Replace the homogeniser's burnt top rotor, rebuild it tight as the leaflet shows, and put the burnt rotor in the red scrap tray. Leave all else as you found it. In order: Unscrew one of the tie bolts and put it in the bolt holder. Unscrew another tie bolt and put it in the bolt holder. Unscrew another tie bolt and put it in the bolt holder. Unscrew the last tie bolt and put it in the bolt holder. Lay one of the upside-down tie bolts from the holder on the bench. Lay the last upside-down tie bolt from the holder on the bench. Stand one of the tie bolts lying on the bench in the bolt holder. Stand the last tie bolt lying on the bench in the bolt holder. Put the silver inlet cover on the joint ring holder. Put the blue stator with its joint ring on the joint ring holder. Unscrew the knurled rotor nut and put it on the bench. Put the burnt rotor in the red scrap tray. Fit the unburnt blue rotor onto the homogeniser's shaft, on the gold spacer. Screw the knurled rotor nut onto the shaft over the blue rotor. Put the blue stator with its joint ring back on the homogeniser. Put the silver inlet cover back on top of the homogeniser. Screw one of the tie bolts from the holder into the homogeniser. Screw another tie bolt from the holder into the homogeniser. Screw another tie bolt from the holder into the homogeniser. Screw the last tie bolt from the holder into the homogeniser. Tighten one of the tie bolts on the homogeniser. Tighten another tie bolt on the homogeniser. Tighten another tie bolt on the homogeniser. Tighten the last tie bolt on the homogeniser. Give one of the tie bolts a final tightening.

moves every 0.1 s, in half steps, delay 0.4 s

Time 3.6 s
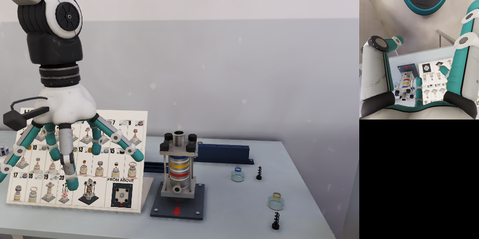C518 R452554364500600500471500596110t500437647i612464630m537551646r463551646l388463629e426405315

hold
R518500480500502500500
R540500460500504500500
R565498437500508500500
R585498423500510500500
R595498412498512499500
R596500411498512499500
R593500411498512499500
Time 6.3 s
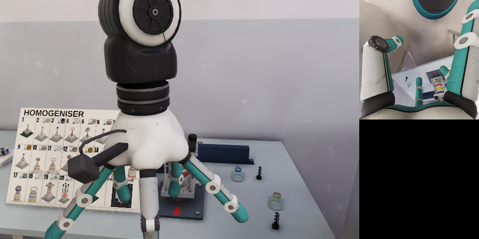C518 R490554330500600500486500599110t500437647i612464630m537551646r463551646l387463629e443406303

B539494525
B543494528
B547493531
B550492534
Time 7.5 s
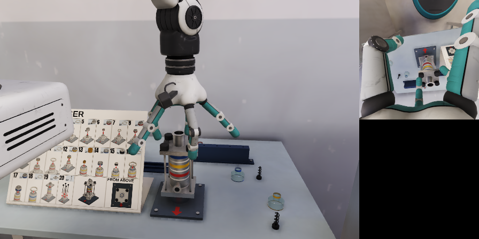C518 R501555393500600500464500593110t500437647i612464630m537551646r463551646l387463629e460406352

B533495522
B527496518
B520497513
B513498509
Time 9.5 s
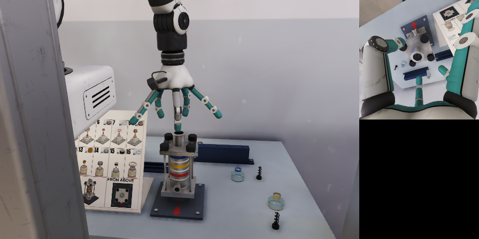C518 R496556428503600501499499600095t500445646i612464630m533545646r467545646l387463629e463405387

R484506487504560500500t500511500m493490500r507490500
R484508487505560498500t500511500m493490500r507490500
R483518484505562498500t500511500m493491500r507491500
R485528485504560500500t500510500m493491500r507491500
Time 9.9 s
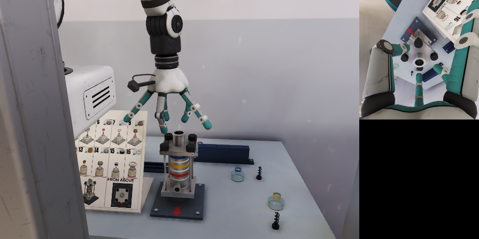C518 R493558426504600503542495590067t500459647i612464630m524534647r476534647l387463629e462405386

R490540490504538502500t500510500m493491500r507491500
R497542496502514501500t500511500m493490500r507490500
R501528498t500511500m493490500r507490500
Rt500509500m497495500r503495500
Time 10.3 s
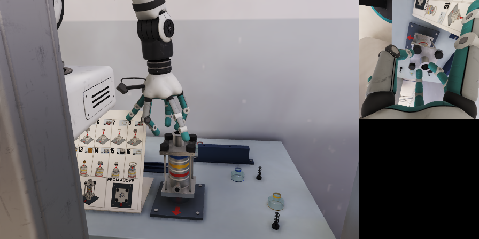C518 R489562423506600505577492563039t500473647i612464630m516523647r484523647l387463629e462405388

Rt500504498i499500500m497496498r503496498l502501502
Rt500501499i501500499m499498499r501498499l499500500
Rt500501500m499498500r501498500
Rt500503499i502500498m499498499r501498499l501500501
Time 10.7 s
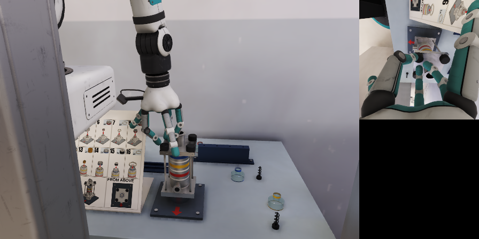C518 R489568423506600505581492558016t500484647i612464630m509513647r491513647l387463629e466409393

Rt500503499i499500500l506502505
Rt500500501i503499497m499499500r501499500l500499500
Rt500499501l498499499
Rt500501499i503499497m498499499r502499499l501500501
Rt500501500i504499496m499499500r501499500l499500499
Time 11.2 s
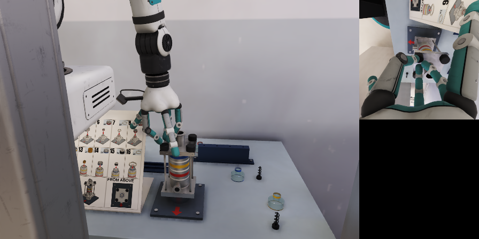C518 R489568423506600505581492558009t500488646i610464632m508510646r492510646l387463629e466409393

Rt500502499i503499497m499499499r501499499l499500500
Ri502499498m498498499r502498499l503501502
R501500498500502500500t500499501i503499497m500501500r500501500l500501500
R500502500t500499501i504499496m499500500r501500500l499500499
R500512500t500501499i502499498m498499499r502499499l497499498
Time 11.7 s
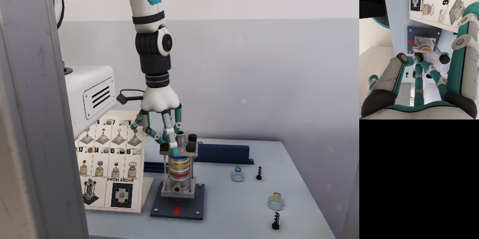C518 R489568423506600505581492558006t500489646i608465633m507509646r493509646l389464631e466409393

R501524498500498500500i501500499l499499499
R501522498498470499500t500502499i499500500l501500501
R499518497495428497500l502501502
R500516496493402496500i501500499
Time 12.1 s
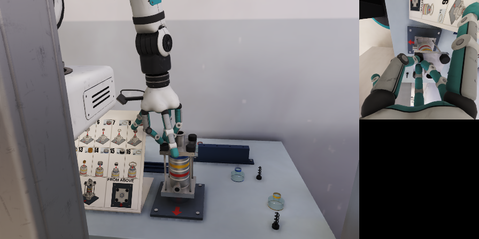C518 R489568423506600505582492557006t500489646i608465633m507509646r493509646l392465634e466409393

R500516496493394496500l502501502
R501516494493394496500
R503516495491394495500
R504516497491394495500
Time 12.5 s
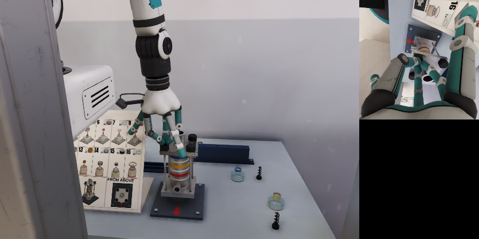C518 R489569423507600505558492581001t500493643i604466637m505508644r492505644l392465633e467410395

R504516497491392495500
R505516496492392494500
R505516498492394494500
R507516499492394494500
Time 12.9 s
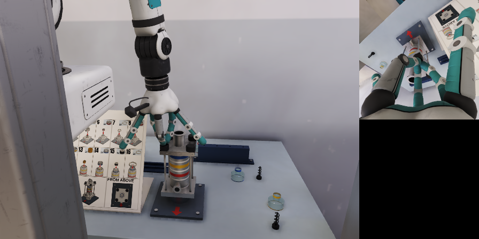C518 R489569423506600505484496599001t500494643i604467637m504509644r492504644l393466635e467410395

R507516499494394494500
R506516501494394494500
R508516502494394494500
R507516504494392494500
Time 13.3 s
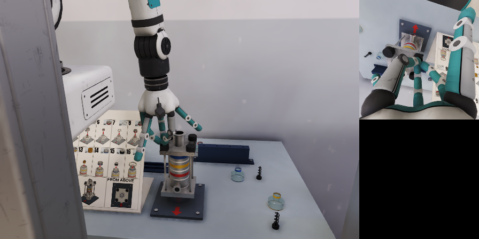C518 R488569423506600505420502559001t500493644i604467637m504508644r492504644l393466635e467410395

R507516504494394494500
R506516506496424495500
R506516506499466497500
hold
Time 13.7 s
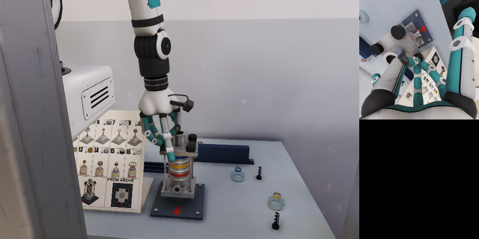C518 R488569422506600505401507486000t500493644i604467637m505508644r492503643l393466635e467410395

Ri503499498
Ri502499498r501504502
R505502507t500498501i504498497m501500501l499500499
R505484507t500494502i505498495m503503502r499507503l497499497
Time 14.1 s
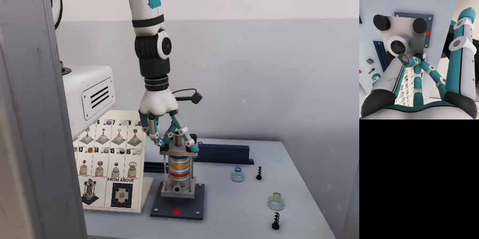C518 R489569422506600505417508445000t500493644i604467637m505508644r493503643l393466635e467410395

R504468505t500492502i507498494m504504502r498509502
R501460498t500493501i506498495m503504501r497507501l495498496
R500470496500500500500t500496501l496498497
Rl496498496
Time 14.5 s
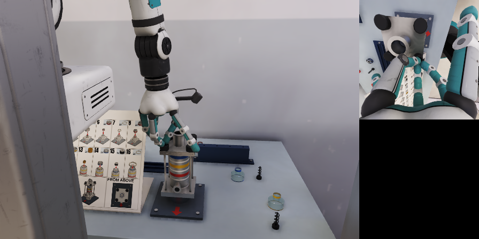C518 R489569423506600505417508445003t500491645i606466635m506509645r493506645l394466635e466409393

Rl496499496
R500500500l496499496
Rt500501500
R499514497t500505500m497497500r502498501
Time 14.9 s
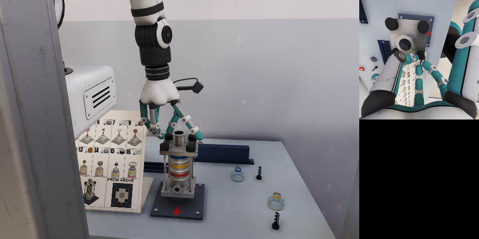C518 R489562423506600505417508445017t500483646i612464630m510513646r490513646l392465633e463406388

R499534497t500505500m497496500r503497500
R500534500502528501500t500505500m497496500r503496500
R502516501505568503500t500502499m499498499r501498499
R501502498507594504500t500504498i498500501m498497498r502497498l503501503
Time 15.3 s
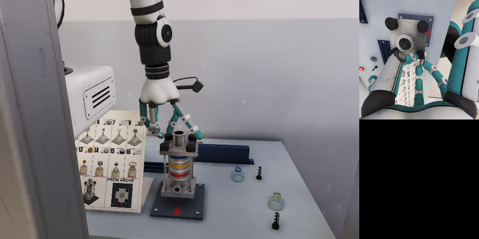C518 R489563423506600505417508445017t500484647i612464630m510513647r490513646l388464629e463406389

R500498496506604506500t500501500i501500499m499500500r501500500l500500501
R499498497506604506500t500503499i500500499m498498499r502498499l502500502
R500500500506604506500i500501500l504501503
R501500498506604506500i499500501
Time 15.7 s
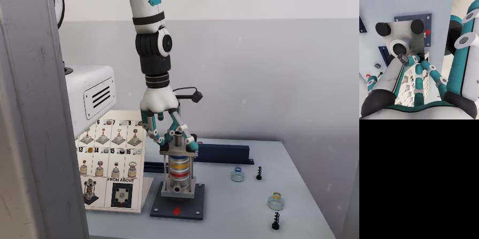C518 R489568423506600505406508466008t500489647i612464630m507510647r492510647l387463629e466409394

R501500498506606506500t500498501i506498494m500500501r501499500l496499496
R499498497507606504500i507498494l495499496
R499498497507604504500i504499496r501500501l495499496
R501500498506604506500i503499497l496499496
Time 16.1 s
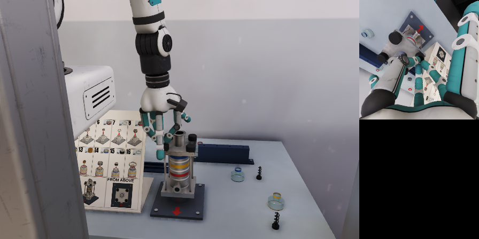C518 R489568423506600505413503549003t500492645i607465634m507508646r493509646l392465634e466409394

R501500498506606506500l497499497
R501500498506606506500l497499497
R499498497507604504500l497499497
R498498499507604504500l496499496
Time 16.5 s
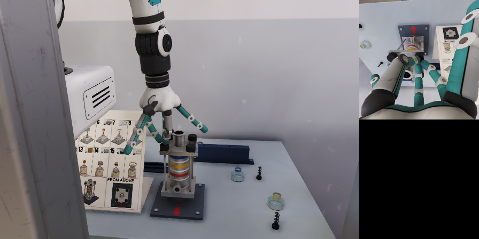C518 R489568423506600505472497596005t500490646i612464630m507508647r493509647l390465632e466409393

R498500499508604506500
R501508498506578506500
R501522498504536502500l498499497
R501522498498482499500
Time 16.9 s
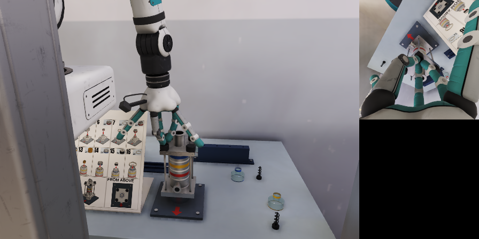C518 R489568423507600504548493587005t500490646i613463629m507508647r493509647l390465632e466409393

R501520498495432497500t500498501r501500500l498499498
R501520498493402496500t500497502m499500499l498499498
R501520498493392496500
R502520496493392496500t500496503r503502501l496499496
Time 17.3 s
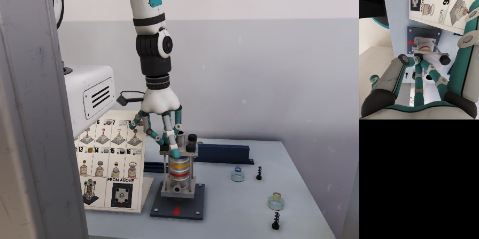C518 R489569423506600505581492559004t500491645i613463629m507508647r493508647l390465632e467410395

R503520499494392494500t500495503
R503520499492392494500r504502501
R503520499491392495500t500494504m499498500
R504520500491392495500t500494504r504503501
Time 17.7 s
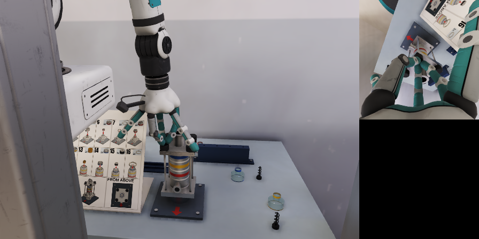C518 R489569423506600505525494597004t500492645i613463629m506509646r492507646l391465633e467410395

R504520500493392496500t500494504r504504501
R504522500493392496500
R504522500492390494500t500494503r505505500
R504522502492392494500t500493503r505506501
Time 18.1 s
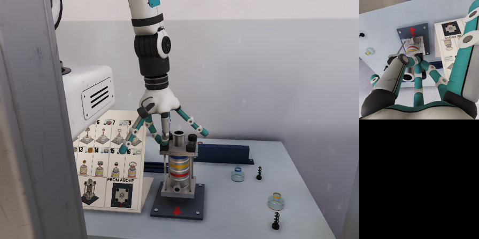C518 R489569423507600505459498591004t500491645i613463629m507509646r492506646l391465633e467410395

R505522503493392496500
R505520503493392496500m498501501r504507502
R505520503494390494500r504508502
R504520505497418496500t500494503r503509502
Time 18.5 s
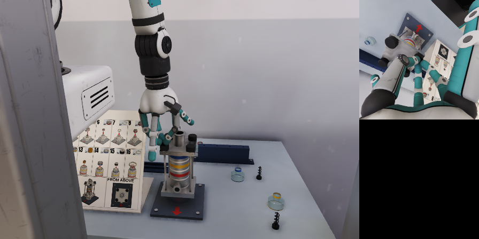C518 R489569423506600505407504536003t500491646i613463629m507508646r493506646l391465633e467410394

R504520505498460499500m497502501r503510503
Rm496503501
Rr502510503
Rt500494504r502510504
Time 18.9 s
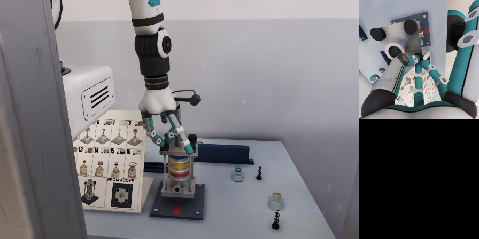C518 R489569422506600504409508460003t500489646i613463629m507507646r494505645l391465633e467410395

R503512506m496504502r502511504
R503498506
R503494504504524502500t500494503m495503501r500507503
R500496500505566503500t500502499m496500499r499499500
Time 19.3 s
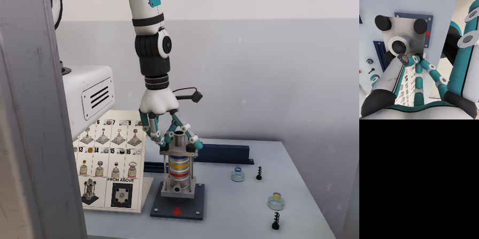C518 R489569422506600504417507445003t500490646i613463629m508507646r495506645l391465633e467410395

R499498497507596504500t500505497m497498498r500495498
R499498497507604504500m499497498r500495498
R501500498506604506500
R500500500506604506500t500501499
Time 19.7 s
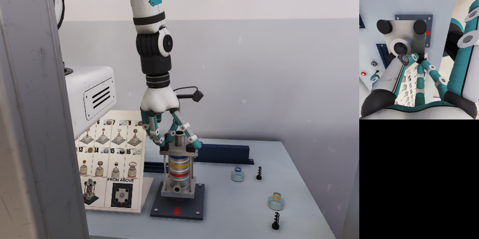C518 R489568423506600504406507465013t500485650i613463629m507511649r494514649l391465633e466409393

R501500498507606504500r501498499
R501500498507606504500
R499498497508604506500
R499498497508604506500
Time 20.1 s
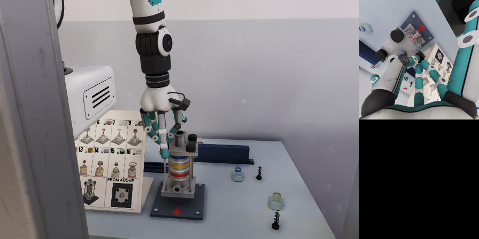C518 R489568423506600504409504541007t500489647i613463629m507508647r493510648l391465633e466409393

R501500498506604506500
R500500500506604506500
R500500500506606506500
R501500498506606506500
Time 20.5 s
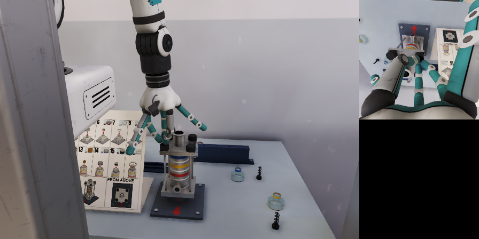C518 R489568423506600505464497593006t500490647i613463629m507508647r492509647l391465633e466409393

R501500498507604504500
R499500497507604504500
R499508497504578505500
R499522497503536504500
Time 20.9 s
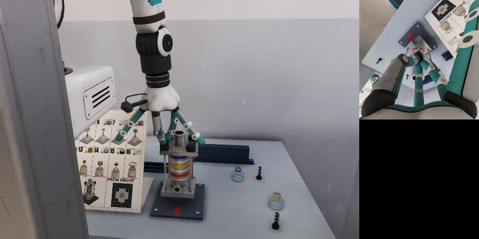C518 R489568423506600505540493591006t500490647i613463629m507508647r492509647l391465633e466409393

R501522498498482499500
R501522498496432495500m499500499
R501522498493402496500r502499499
R503520499493394496500
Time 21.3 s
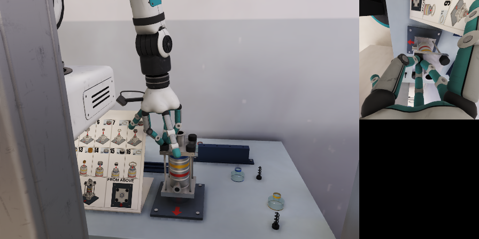C518 R489569423506600505581492558006t500489646i613463629m507508647r493509647l391465633e467409394

R503520499493392496500t500500501r503499500
R503520499493392496500t500502499i499500501m499497498r503498498l497499497
R504520500493392496500i495501504l499499499
R504520502493392496500i494502505l501500501
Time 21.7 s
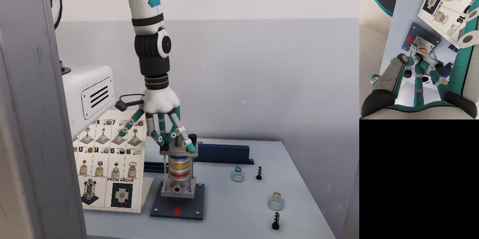C518 R489569423507600505535493594006t500490646i613463629m506510647r492509647l391465633e467410395

R504520502494392494500i494502505
R504520502494392494500i494502504l502500501
R504520502494392494500i495502504
R504520502494392494500
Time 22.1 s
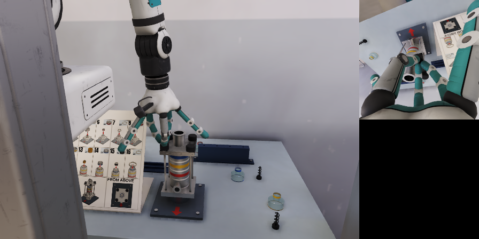C518 R489569423506600505459498591006t500489646i609464632m506509645r492508646l391465633e467410394

R504520502494392494500i498501502m498498500l504502503
R504520502492392494500
R504520505492392494500
R504520505493392496500
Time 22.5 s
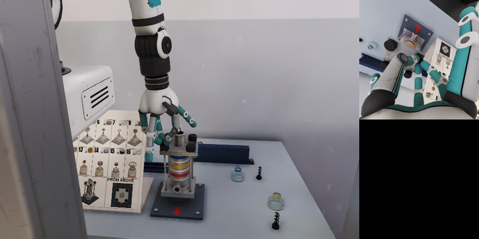C518 R489569422506600505411503545006t500488646i603466637m506508645r492507645l394465635e467410394

R504520505495420497500
R503520506498460499500
hold
hold
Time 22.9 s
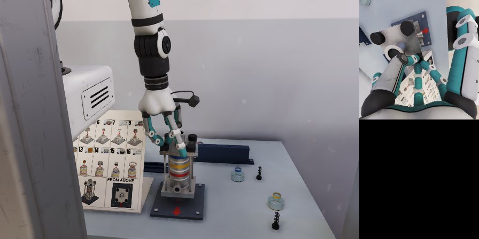C518 R489569422506600505409508460005t500487647i602467638m507507645r493506644l397467637e467410395

R502516505
R502506505
R502494505502504501500l501500501
R503492504504540502500
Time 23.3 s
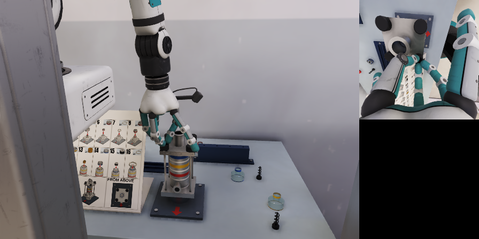C518 R489569422506600505416508446005t500487647i602467638m507507645r493506644l397467637e467410395

R502494501505580503500r501500500
R501498498507600504500
R499500497506606506500
R499500497506606506500
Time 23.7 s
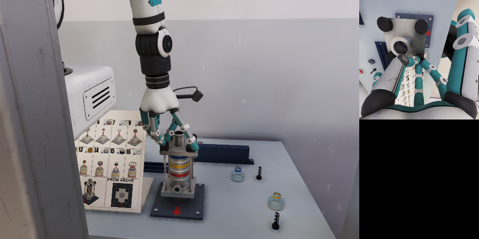C518 R489568423506600505411508456003t500491645i602467638m507508646r494507645l398467638e466409393

R500498500507604504500
R500500500507604504500
R499500497508606506500
R501500498508606506500
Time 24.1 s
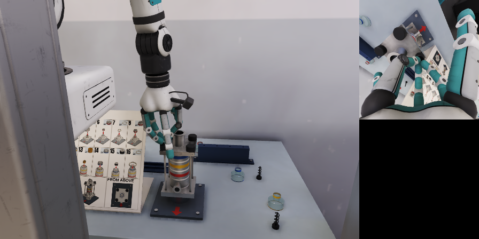C518 R489568423506600504405504530003t500491645i602467638m507508646r493507645l398467638e466409393

R501500498506604506500
R501500498506604506500
R499500497506604506500
R499498497506604506500
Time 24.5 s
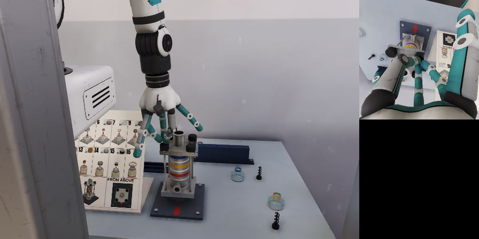C518 R489568423506600505453498588003t500491645i602467638m507508646r493507645l398467638e466409393

R499498497507604504500
R501500498507606504500
R501502498506598506500
R501514498504562505500
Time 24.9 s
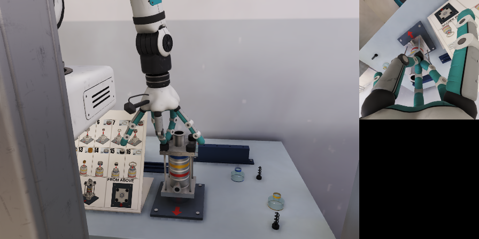C518 R489568423506600505528494596003t500491645i602467638m507508646r493507645l398467638e466409393

R501524498502516501500
R500520500496460498500
R499518497493416496500
R499518497493398496500
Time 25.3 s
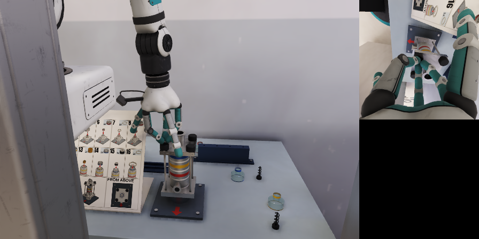C518 R489569423506600505581492559002t500492645i602467638m507508646r493507645l398467638e467410394

R502518496493394496500
R502518496492392494500
R502518496492392494500
R504518497491392495500
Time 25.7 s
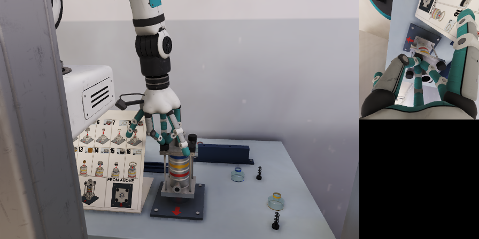C518 R489569423506600505545492589001t500493644i602467638m505508645r492506645l398467638e467410395

R505518498491392495500
R505518498492392494500
R505518498494392494500
R507518499494392494500
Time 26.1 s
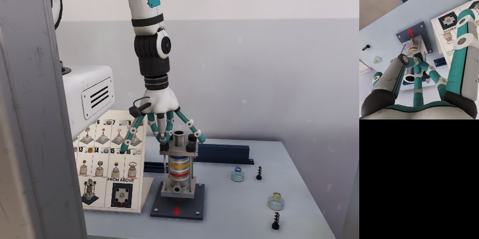C518 R488569423506600505479496598001t500493644i602467638m504508644r492505645l398467638e467410395

R506518501494390494500
R506518501494392494500
R505518503494392494500
R507518504494392494500
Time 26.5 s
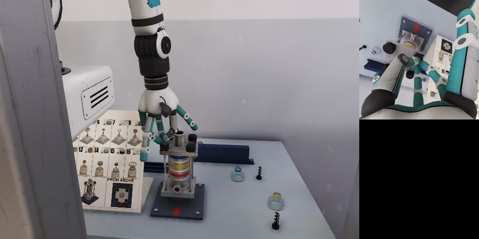C518 R488569423506600505412503547001t500492644i602467638m505507644r492505644l398467638e467410395

R507518504494400494500
R505516503496436495500
R505516503498474499500
hold
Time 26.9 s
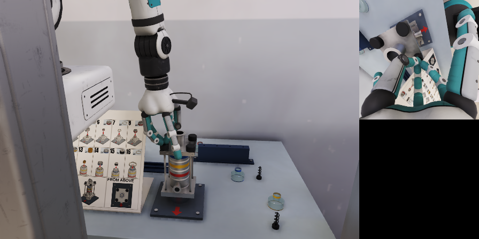C518 R488569422506600505405507471000t500493644i602467638m504506644r492504644l398467638e467410395

hold
hold
R506502501
R506490501501506498500
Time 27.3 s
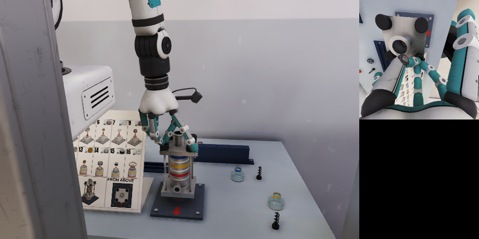C518 R488569423506600505416507445000t500493644i602467638m504506643r492504643l398467638e467410395

R504490500504542502500
R501494498505580503500
R499498497506600506500
R498498499506604506500
R501498498506604506500
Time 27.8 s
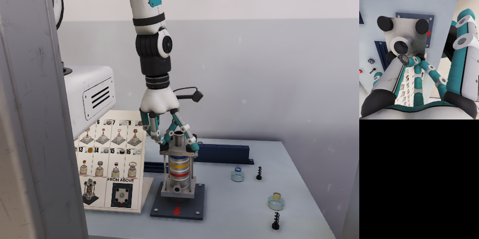C518 R489568423506600505414508450002t500492645i602467638m506507646r492506645l398467638e466409393

R501500498507604504500
R501500498507606504500
R500500500506606506500
R500500500506606506500
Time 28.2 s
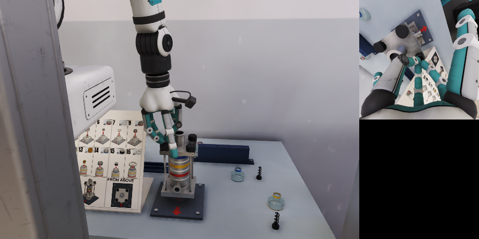C518 R489568423506600505402505520002t500492645i602467638m506507646r493506645l398467638e466409393

R499500497506604506500
R499500497506604506500
R501498498506606506500
R501498498507606504500
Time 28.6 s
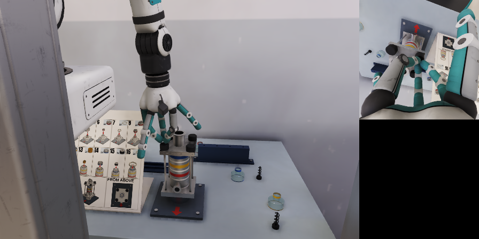C518 R489568423506600505445499583002t500492645i602467638m506507646r493506645l398467638e466409393

R501500498507604504500
R499500497506604506500
R501502498506598506500
R501514498505562503500
